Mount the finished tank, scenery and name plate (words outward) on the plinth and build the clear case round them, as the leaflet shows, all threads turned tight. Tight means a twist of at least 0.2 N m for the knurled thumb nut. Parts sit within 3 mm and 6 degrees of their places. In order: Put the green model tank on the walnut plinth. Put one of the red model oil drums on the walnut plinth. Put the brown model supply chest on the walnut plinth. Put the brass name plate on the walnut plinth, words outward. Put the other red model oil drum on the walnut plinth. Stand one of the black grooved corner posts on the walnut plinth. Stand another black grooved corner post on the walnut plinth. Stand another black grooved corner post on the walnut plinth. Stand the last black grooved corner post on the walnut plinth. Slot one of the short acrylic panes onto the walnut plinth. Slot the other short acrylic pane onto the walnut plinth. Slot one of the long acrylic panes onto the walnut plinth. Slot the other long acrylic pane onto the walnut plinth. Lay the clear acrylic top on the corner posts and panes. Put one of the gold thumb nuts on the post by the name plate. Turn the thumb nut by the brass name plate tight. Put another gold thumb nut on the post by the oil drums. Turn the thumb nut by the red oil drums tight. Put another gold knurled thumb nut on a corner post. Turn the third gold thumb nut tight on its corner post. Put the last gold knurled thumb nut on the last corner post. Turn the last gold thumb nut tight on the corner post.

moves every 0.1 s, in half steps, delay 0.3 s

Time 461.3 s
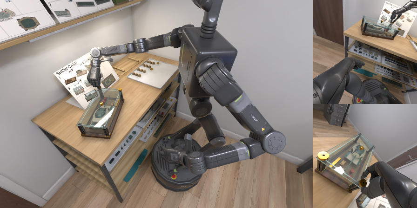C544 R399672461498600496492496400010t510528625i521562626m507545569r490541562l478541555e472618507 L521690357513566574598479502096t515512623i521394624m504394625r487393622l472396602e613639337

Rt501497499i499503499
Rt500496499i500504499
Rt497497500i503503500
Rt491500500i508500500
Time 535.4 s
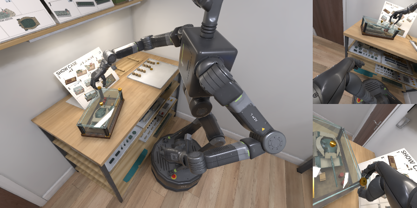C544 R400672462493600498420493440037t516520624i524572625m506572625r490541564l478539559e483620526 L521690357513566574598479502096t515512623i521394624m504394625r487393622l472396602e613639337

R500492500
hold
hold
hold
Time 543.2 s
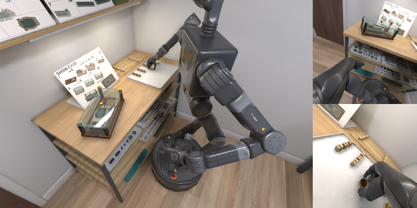C544 R487699567497600501405497532021t515521625i515572626m506543575r490540566l479539559e564595560 L522690357513566574598479502096t515512623i521394624m504394625r487393622l472396602e613639337

Rt500505500i500494500
Rt500500499i500494500
Rt501506498i501494498m500500499r500500499
Rt501513496i502488496m500500497r500500497l500500498
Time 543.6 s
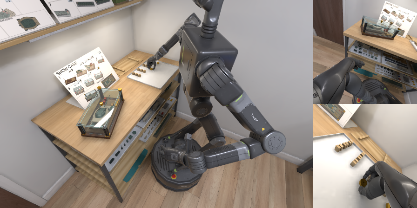C544 R486699567497600501405497532013t515527625i515567626m507543575r490540566l479539559e564595560 L522690357513566574598479502096t515512623i521394624m504394625r487393622l472396602e613639337

Rt502519494i503484494
Rm500500497r500500497l501500497
Rt501518495m500500497r500500497
Rt501514497i501486496m500500497l501501498
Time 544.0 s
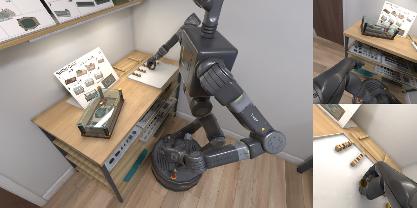C544 R487699567497600501405497532011t515528624i515564625m507543573r490540565l479539559e564595560 L522690357513566574598479502096t515512623i521394624m504394625r487393622l472396602e613639337

Rt501509498i501491497m500500497r500500497l500500498
Rt501507498i500493498m500500497l500500498
R498492498t501508498m500500497r500500497l500500498
R498482498m500500497l500501498
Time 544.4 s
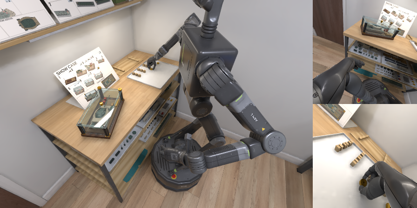C544 R486699567497600501405497532010t515529624i515564625m507543569r490540561l479540555e564595560 L522690357513566574598479502096t515512623i521394624m504394625r487393622l472396602e613639337

R500456498r500501498
R500420498
R500392498m500501499r500501499l500501499
R498382498t501510498i502491498m500501498r500501499
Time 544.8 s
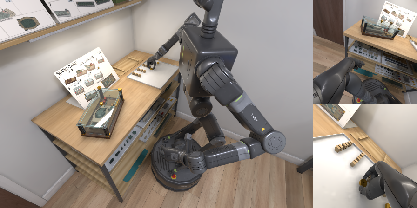C544 R486697567497600501405497532011t515528624i515564625m507544566r490540559l479540553e564593560 L522690357513566574598479502096t515512623i521394624m504394625r487393622l472396602e613639337

R493384493t501512497i502489497l500501499
R488386483500496500500t501513497i502488497r499501499
R477410461500488500500t501514496i502485495r499501499
R461448430500480500500t501516496i502484495
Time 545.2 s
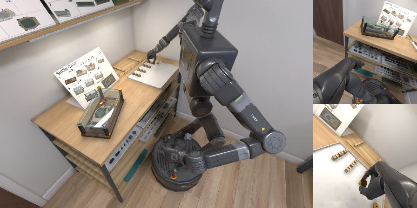C544 R487679567497600501405497532011t515528624i515565625m507544564r490541557l478541552e566577558 L522690357513566574598479502096t515512623i521394624m504394625r487393622l472396602e613639337

R450478406500474500500t501517495i502483494r500501499
R445492396500470502500t501512497i502489497
R445498396500470502500t500507498i501493498m500501500
R445498396500470500500
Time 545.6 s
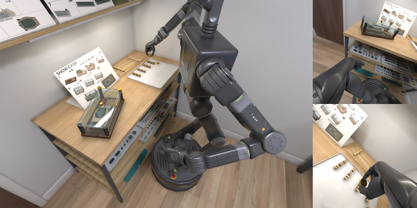C544 R483662560497600501403497525010t515529624i515564625m507544563r490542556l478542551e564560554 L522690357513566574598479502096t515512623i521394624m504394625r487393622l472396602e613639337

R445498396500470500500
R445498396500470500500
R445498396500470500500
R445498396500470500500
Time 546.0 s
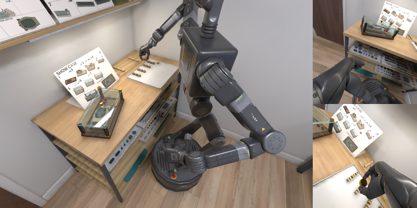C544 R472661539496600501400496505011t515529624i515565625m507545563r490543556l478542551e555564557 L522690357513566574598479502096t515512623i521394624m504394625r487393622l472396602e613639337

R447498398500470502500
R447498398500470502500
R445498398500470500500
R445498396498470500500
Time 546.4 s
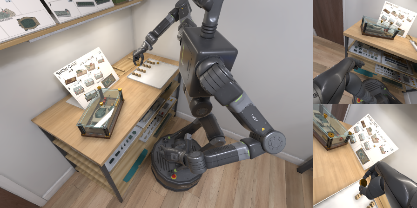C544 R461661519497600500401497484011t515529624i515565625m507545563r490543556l478542551e543574561 L522690357513566574598479502096t515512623i521394624m504394625r487393622l472396602e613639337

R446498394498470500500
R448498394500470502500e415594466
R454498391500470502500e414582458
R460498390500472502500e413568450
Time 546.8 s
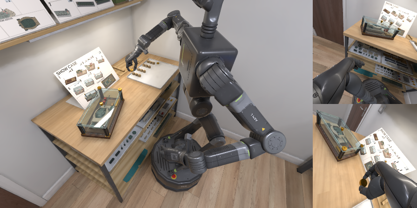C544 R451661498496600499407496464011t515529624i515565625m507545563r490543556l478542551e529593561 L522690357513566574598479502096t515512623i521394624m504394625r487393622l472396602e613639337

R468500387500472500500
R474498388500470500500
R478498388500470500500
R480498386500470502500
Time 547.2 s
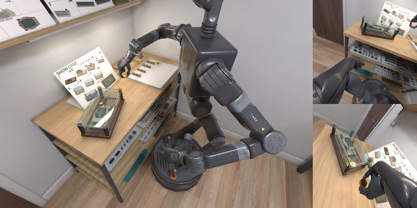C544 R442661477496600498416496445011t515529624i515565625m507545563r490543556l478542551e512611553 L522690357513566574598479502096t515512623i521394624m504394625r487393622l472396602e613639337

R481500383500470502500
R484500387500470502500t501509498i501491498
R486500387500472500500t501508498i501492498
R484498387498472500500
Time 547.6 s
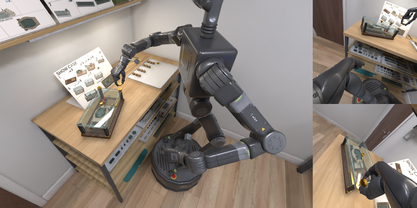C544 R438661454497600498430496429011t515529624i515565625m507545563r490543556l478542551e496621539 L522690357513566574598479502096t515512623i521394624m504394625r487393622l472396602e613639337

R484498387498470500500t501509498i502490498
R484498387498470502500t501511497i502489497e448498406
R484498387500470502500t501513497i502487496
R484498387500472502500t501515496i502486495
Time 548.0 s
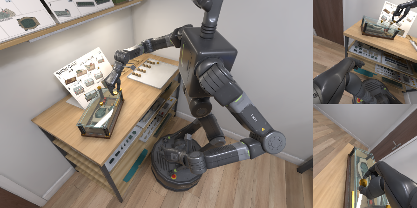C544 R435661430497600497446496416011t515529624i515565625m507545563r490543556l478542551e483626522 L522690357513566574598479502096t515512623i521394624m504394625r487393622l472396602e613639337

R486500387500472500500t501516495i502484495
R486498389498472500500t502517495
R484500389498470500500
R484506391498470502500
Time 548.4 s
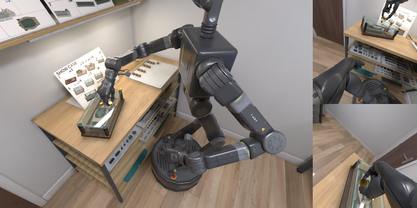C544 R431661405497600497467496406011t515529624i515564625m507545563r490543556l478542551e471624496 L521690357513566574598479502096t515512623i521394624m504394625r487393622l472396602e613639337

R489518415498478502500
R494536454498488502500
R497538490
R499522504
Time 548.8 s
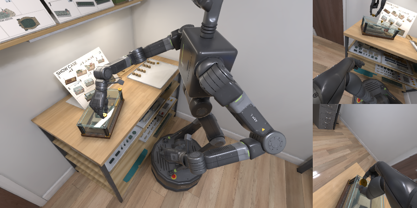C544 R429662384498600496485496401011t515529624i515564625m507545563r490543556l478542551e469622478 L521690357513566574598479502096t515512623i521394624m504394625r487393622l472396602e613639337

Rt501511497i502488497
Rt500507498i501493498
hold
hold
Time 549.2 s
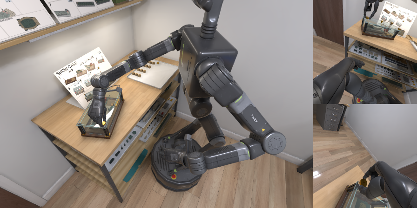C544 R428668378498600495490495401011t515529624i515564625m507545563r490543556l478542551e470624470 L521690357513566574598479502096t515512623i521394624m504394625r487393622l472396602e613639337

hold
R499500504
R499500506
hold
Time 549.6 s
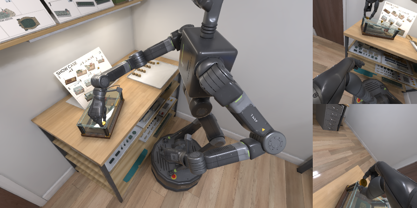C544 R428668378497600495490495401011t515528624i515565625m507545563r490543556l478542551e470624470 L521690356513566574598479502096t515512623i521394624m504394625r487393622l472396602e613639337

hold
R500498502
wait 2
R500502502502500500500
R502506502
R502508502
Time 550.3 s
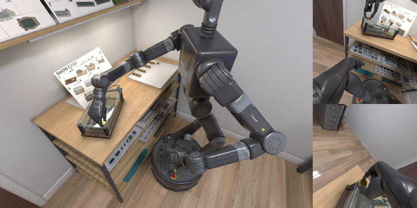C544 R428668379497600495490495401011t515528624i515565625m507545563r490543556l478542551e470624471 L521690357513566574598479502096t515512623i521394624m504394625r487393622l472396602e613639337

R500508502
R498508502
R500508502
R500508502
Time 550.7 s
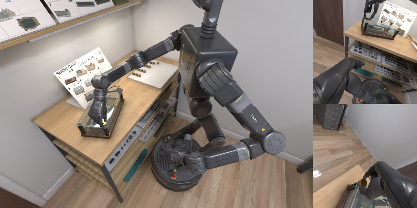C544 R428669379497600496490496401011t515528624i515565625m507545563r490543556l478542551e470624471 L521690357513566574598479502096t515512623i521394624m504394625r487393622l472396602e613639337

R500506502
hold
Ri501491498
R500500502i501492498m500499501
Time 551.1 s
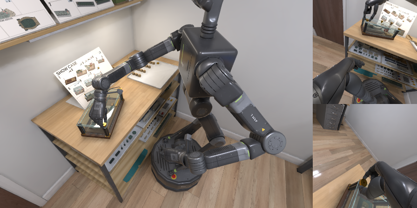C544 R428671379498600496490496401011t515529624i515565625m507545563r490543556l478542551e471625470 L521690357513566574598479502096t515512623i521394624m504394625r487393622l472396602e613639337

Rr500500501
hold
R500498502
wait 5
Rt501510497i502490497m500500501r500500501l500500501
Rt500497500i500503500m500500502r500499502
Rt499495500i501505500m500500503r500499502l500499502
Rt494496500i505504500m500500503r500500502
Rt488501500i511499500r500500502l501499502
Rt485506500i514494500m500500502r500500502
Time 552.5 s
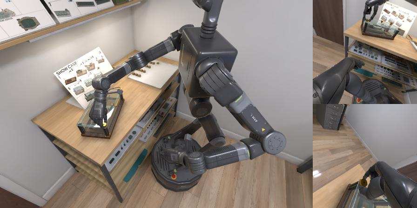C544 R428672379497600496490496401013t515528624i515566625m507544565r490542558l478542552e471625470 L521690357513566574598479502096t515512623i521394624m504394625r487393622l472396602e613639337

Rt489508500i511492500
Rt497510500i503491499m500500502r500500502l500500501
Rt506513499i496488497
Rt511515498i492485496l500500501
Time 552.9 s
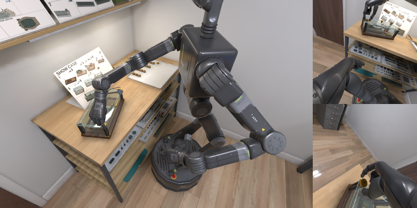C544 R429671379497600496490496401009t499530624i530564625m507544568r490542561l479540554e471625470 L521690357513566574598479502096t515512623i521394624m504394625r487393622l472396602e613639337

R500498500t513510499i494490497m500500501
Rt513509499i495491497
Rt513509498i495491496
Rt513511497i494491496
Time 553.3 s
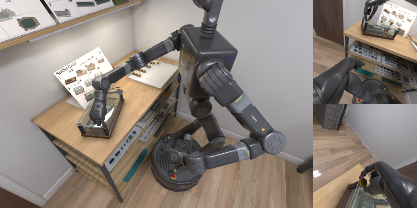C544 R428671379498600496490496401001t501535624i528557625m507544570r490542562l478540555e471625471 L521690357513566574598479502096t515512623i521394624m504394625r487393622l472396602e613639337

Rt513512496i494491495r500500501
Rt513513496i494490495l500500501
Rt513515495i495489495
Rt512516495i496488496
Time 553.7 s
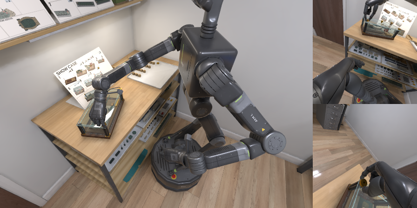C544 R428671379497600496490496401006t505531624i524560625m507544570r490542562l478540556e471625470 L521690357513566574598479502096t515512623i521394624m504394625r487393622l472396602e613639337

hold
Rt502500499i497502500
Rt501496500i499504500
Rt500495500i500505500
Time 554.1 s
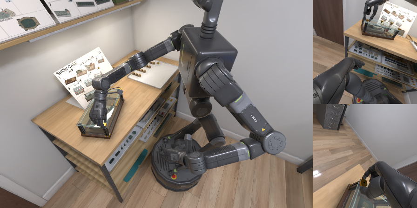C544 R428672379497600496490496401010t513529624i517564625m507544570r490542563l478540556e471625470 L521690357513566574598479502096t515512623i521394624m504394625r487393622l472396602e613639337

Rt496497500i503503500
Rt490500500i509500500m500500501
R498500502t485505500i513496500
Rt486508500i513493500
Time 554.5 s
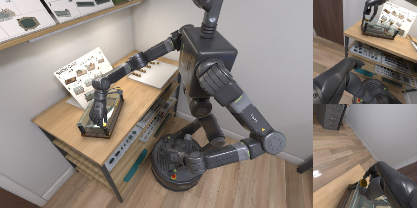C544 R429671379497600496490496401017t514525624i516569625m507544570r490542563l478540556e471625470 L521690357513566574598479502096t515512623i521394624m504394625r487393622l472396602e613639337

Rt494509499i507492499
Rt504512499i499489498
Rt511514498i493486496l501500500
Rt512514498i492486496
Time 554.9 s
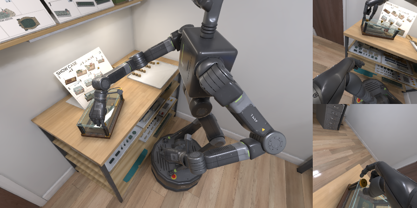C544 R428672379497600496490496401009t498530625i530564626m507544571r490542563l478540556e471625470 L521690357513566574598479502096t515512623i521394624m504394625r487393622l472396602e613639337

Rt513509499i494491497
hold
Rt514510498i495491496
Rt514512497i494491496
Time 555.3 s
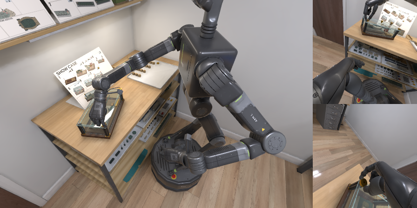C544 R428672379498600496490496401001t501535624i528557625m507544571r490542563l479540557e471625470 L521690357513566574598479502096t515512623i521394624m504394625r487393622l472396602e613639337

Rt514513496i494490495
Rt514514495i494489495
Rt513515495
Ri496487495
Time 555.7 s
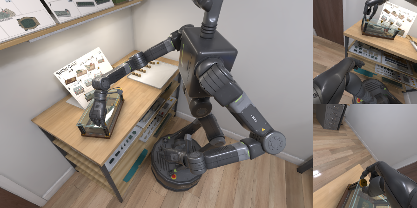C544 R428671379497600496490496401007t505531625i524560625m507544571r490542563l479540557e471625470 L521690357513566574598479502096t515512623i521394624m504394625r487393622l472396602e613639337

Rt509517495
Rt502498499i498503500
Rt500495499i500506500
Rt498496499i502505500
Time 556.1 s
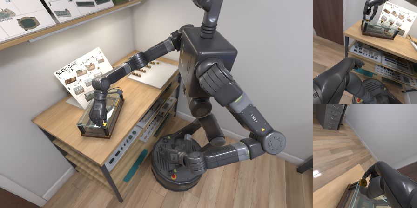C544 R428672379497600496490496401010t514529625i516564625m507544571r490542563l479540557e471625470 L521690357513566574598479502096t515512623i521394624m504394625r487393622l472396602e613639337

Rt493499500i507502500
Rt487503500i512497500
Rt485507500i514493500
Rt490508500i509492500
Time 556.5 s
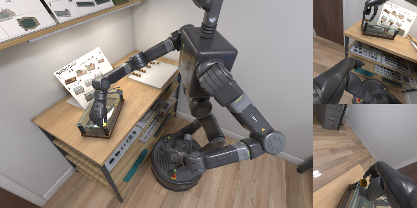C544 R429672379498600496490496401017t512525624i518569625m507544571r490542563l479540557e471625470 L521690357513566574598479502096t515512623i521394624m504394625r487393622l472396602e613639337

Rt499510500i501491499
Rt508513499i494487497
Rt512515498i492486495
Rt513510499i495491497
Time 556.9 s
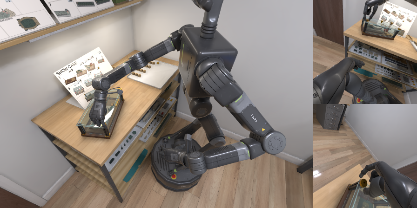C544 R428672379497600496490496401007t498531624i531562625m507544571r490542563l479540557e471625470 L521690357513566574598479502096t515512623i521394624m504394625r487393622l472396602e613639337

Ri495491497
Rt513509498i495491496
Rt513510497i494490495
Rt513512496i494490495
